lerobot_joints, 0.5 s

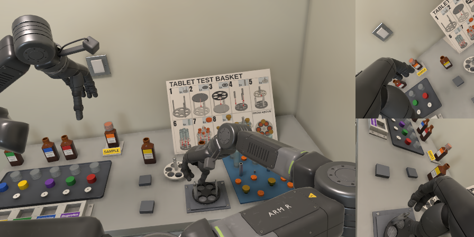R joints 95 71 -102 104 114 -44 -37, 457 -269 107, 4 10 -99, 53 84 11, 20, tips 15 30 124, 23 64 125, 6 64 125, -10 40 66, -21 39 59. L joints 112 11 -64 92 73 -113 74, 438 -12 407, 0 0 -100, -100 0 0, 96, tips 15 12 123, 21 -106 124, 4 -106 125, -13 -107 122, -28 -104 102. Torso joints 303. Base. Camera -198 -300 721, 85 8 -51, 2 -99 -11
{"right_j1.pos": 95.1, "right_j2.pos": 71.4, "right_j3.pos": -101.5, "right_j4.pos": 104.2, "right_j5.pos": 114.3, "right_j6.pos": -44.5, "right_j7.pos": -37.0, "right_grip.pos": 20, "right_thumb_x.pos": 15.1, "right_thumb_y.pos": 29.7, "right_thumb_z.pos": 124.1, "right_index_x.pos": 23.3, "right_index_y.pos": 64.3, "right_index_z.pos": 125.0, "right_middle_x.pos": 6.0, "right_middle_y.pos": 64.2, "right_middle_z.pos": 125.0, "right_ring_x.pos": -10.0, "right_ring_y.pos": 39.9, "right_ring_z.pos": 65.6, "right_little_x.pos": -21.2, "right_little_y.pos": 39.0, "right_little_z.pos": 59.3, "left_j1.pos": 112.4, "left_j2.pos": 11.4, "left_j3.pos": -63.7, "left_j4.pos": 92.2, "left_j5.pos": 73.4, "left_j6.pos": -112.5, "left_j7.pos": 73.9, "left_grip.pos": 100, "left_thumb_x.pos": 15.1, "left_thumb_y.pos": 12.0, "left_thumb_z.pos": 123.1, "left_index_x.pos": 21.1, "left_index_y.pos": -105.6, "left_index_z.pos": 124.2, "left_middle_x.pos": 4.0, "left_middle_y.pos": -106.2, "left_middle_z.pos": 125.3, "left_ring_x.pos": -12.5, "left_ring_y.pos": -106.9, "left_ring_z.pos": 121.5, "left_little_x.pos": -28.1, "left_little_y.pos": -104.4, "left_little_z.pos": 102.2, "t1.pos": 303.1, "forward.pos": 0.0, "left.pos": 0.0, "turn_left.pos": 0.0}

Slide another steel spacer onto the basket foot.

{"right_j1.pos": 96.9, "right_j2.pos": 72.8, "right_j3.pos": -99.1, "right_j4.pos": 100.5, "right_j5.pos": 115.6, "right_j6.pos": -48.7, "right_j7.pos": -36.7, "right_grip.pos": 24, "right_thumb_x.pos": 15.1, "right_thumb_y.pos": 27.7, "right_thumb_z.pos": 124.1, "right_index_x.pos": 23.3, "right_index_y.pos": 66.3, "right_index_z.pos": 125.0, "right_middle_x.pos": 6.0, "right_middle_y.pos": 66.2, "right_middle_z.pos": 125.0, "right_ring_x.pos": -10.1, "right_ring_y.pos": 40.0, "right_ring_z.pos": 65.8, "right_little_x.pos": -20.9, "right_little_y.pos": 39.0, "right_little_z.pos": 59.3, "left_j1.pos": 112.4, "left_j2.pos": 11.3, "left_j3.pos": -63.7, "left_j4.pos": 92.1, "left_j5.pos": 73.4, "left_j6.pos": -112.5, "left_j7.pos": 73.9, "left_grip.pos": 100, "left_thumb_x.pos": 15.1, "left_thumb_y.pos": 12.0, "left_thumb_z.pos": 123.1, "left_index_x.pos": 21.1, "left_index_y.pos": -105.6, "left_index_z.pos": 124.2, "left_middle_x.pos": 4.0, "left_middle_y.pos": -106.2, "left_middle_z.pos": 125.3, "left_ring_x.pos": -12.5, "left_ring_y.pos": -106.9, "left_ring_z.pos": 121.5, "left_little_x.pos": -28.1, "left_little_y.pos": -104.4, "left_little_z.pos": 102.2, "t1.pos": 303.1, "forward.pos": 0.0, "left.pos": 0.0, "turn_left.pos": 0.0}
